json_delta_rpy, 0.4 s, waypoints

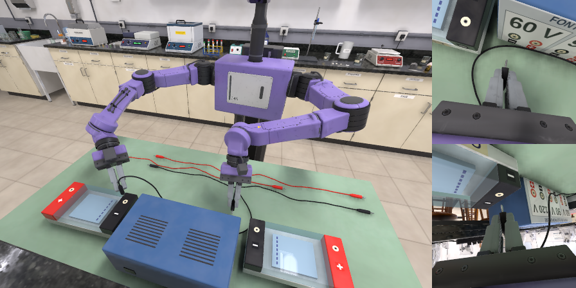R 707 -243 119, 50 61 -61, -79 62 -2, 11. L 590 88 65, 48 11 -87, 22 -97 0, 11. Base. Camera 974 178 583, -75 -29 -59, -37 93 1

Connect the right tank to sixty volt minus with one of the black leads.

{"right": {"position": {"x": 3.9, "y": 0.5, "z": -4.8}, "rotation": {"roll": 3.5, "pitch": -1.1, "yaw": -1.5}, "grip": 0.00}, "left": {"position": {"x": 30.4, "y": 4.5, "z": -11.7}, "rotation": {"roll": -0.2, "pitch": -0.1, "yaw": -6.7}, "grip": 0.00}, "base": {"forward": 0.6, "left": 0.0, "turn_left": 0.0}}
